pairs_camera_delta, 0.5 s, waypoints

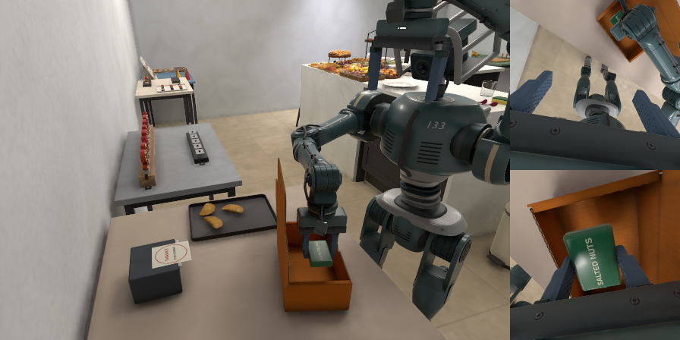R 160 206 799, 3 90 43, -100 3 0, 55. L 277 -156 607, 3 90 44, -58 -34 74, 110. Base. Camera 657, -3 -90 -44

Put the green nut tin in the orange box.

R: position x=-9 y=+54 z=+24 rotation rx=-0.1 ry=+0.0 rz=+0.0 grip=-3 | L: position x=+0 y=+0 z=+0
